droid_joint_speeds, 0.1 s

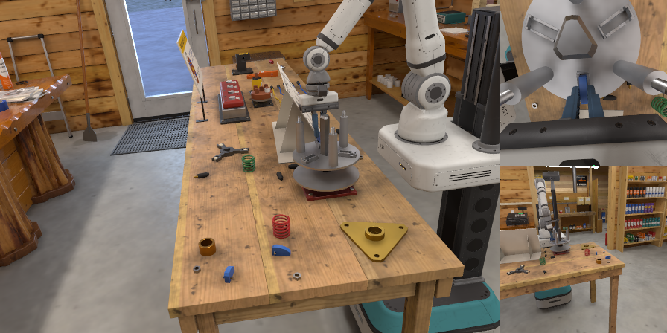R joints -2 7 133 11 40 84, 411 39 156, 0 12 -99, 100 -1 0, 11. Torso joints 473. Base. Camera 710 1168 638, -6 -89 -45, -99 11 -9

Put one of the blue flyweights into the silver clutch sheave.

[0.00, 0.05, 0.02, 0.02, -0.07, -0.02, 1.00, 0.000, 0.000, 0.000, 0.00]
